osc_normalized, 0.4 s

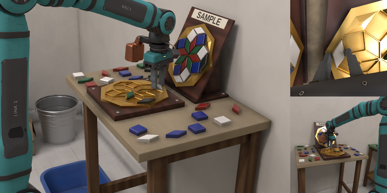R 622 166 44, 0 0 -100, -93 -36 0, 31. Camera -67 -995 579, 44 80 -40, 88 -48 1

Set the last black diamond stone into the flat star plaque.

[0.116, 0.340, 0.126, 0.000, 0.000, 0.000, 0.44]
